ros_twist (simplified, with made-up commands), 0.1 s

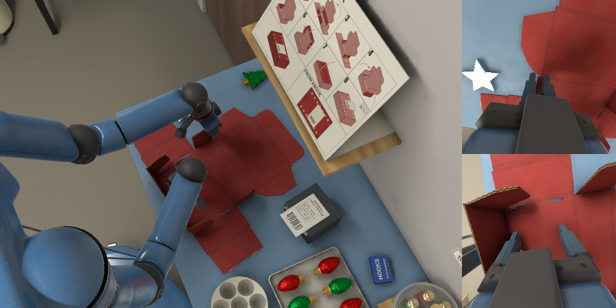R 443 47 19, 7 38 -92, 98 -18 0, 80. L 605 90 51, 17 -5 -98, -18 -98 2, 16. Base. Camera 149 -521 1479, 28 32 -90, 71 -70 -3

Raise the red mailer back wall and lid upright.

right_twist: {linear: {x: 0.000, y: 0.000, z: 0.000}, angular: {x: 0.00, y: 0.00, z: 0.00}}
right_gripper: {position: 0.080}
left_twist: {linear: {x: 0.004, y: -0.002, z: 0.000}, angular: {x: 0.01, y: 0.02, z: -0.01}}
left_gripper: {position: 0.000}
cmd_vel: {linear: {x: 0.000, y: 0.000}, angular: {z: 0.00}}
